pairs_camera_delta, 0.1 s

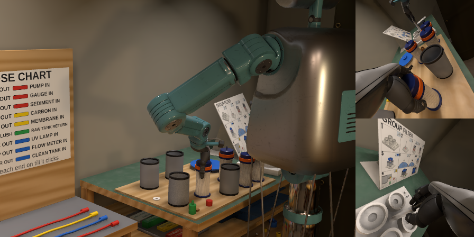R 412 62 2120, -3 98 20, 25 -19 95, 22, tips 15 28 124, 23 66 125, 7 65 125. L 96 204 1741, -3 98 20, -17 20 -97, 46, tips 15 -16 124, 24 -77 125, 6 -77 125. Base. Camera 658, 3 -98 -21

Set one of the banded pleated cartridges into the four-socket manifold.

R: position x=+1 y=-20 z=-4 grip=-1 thumb thumb_x=+0 thumb_y=+0 thumb_z=+0 index index_x=+0 index_y=+0 index_z=+0 middle middle_x=+0 middle_y=+0 middle_z=+0 | L: position x=+1 y=-19 z=-3 rotation rx=-0.2 ry=-0.7 rz=-1.4 grip=-15 thumb thumb_x=+1 thumb_y=-18 thumb_z=-3 index index_x=-1 index_y=+11 index_z=-2 middle middle_x=+0 middle_y=+9 middle_z=-2 | base forward=+0 left=+0 turn_left=+0.0
